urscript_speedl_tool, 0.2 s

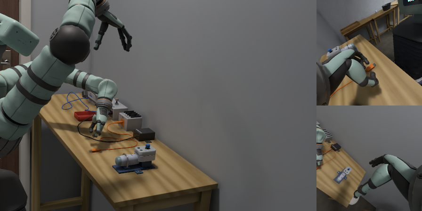R -127 186 1268, 0 100 0, 88 0 48, 81, tips 13 -10 103, 18 89 104, 3 90 105. L -203 563 1482, -36 92 -14, -40 -2 91, 17, tips 14 -19 91, 14 -60 92, 5 -37 62. Base. Camera 614, 3 27 96, 100 -9 0

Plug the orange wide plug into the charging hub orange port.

speedl(in_tool([0.000, 0.000, 0.000, 0.00, 0.00, 0.00]), a=5) # right
rq_move(0) # right
set_thumb([0.000, 0.000, 0.000]) # right
set_index([0.000, 0.000, 0.000]) # right
set_middle([0.000, 0.000, 0.000]) # right
speedl(in_tool([-0.074, -0.098, 0.056, 0.24, 0.47, -0.35]), a=5) # left
rq_move(201) # left
set_thumb([0.000, 0.000, 0.000]) # left
set_index([0.000, 0.000, 0.000]) # left
set_middle([0.000, 0.000, 0.000]) # left
set_base([0.000, 0.000, 0.00])
